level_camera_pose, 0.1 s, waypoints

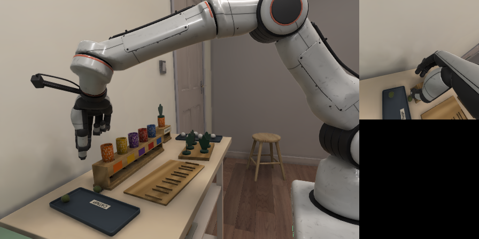R -305 193 605, -18 98 3, -37 -9 92, 53, tips 21 29 177, 34 103 178, 9 103 178, -14 57 94, -30 55 85. Base. Camera 1103, -1 19 98, 100 4 0
R424548401482598503463491592053t500500500i500500500m500500500r500500500l500500500 B500500500

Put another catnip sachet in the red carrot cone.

R416563386478598502463489592054l500500499
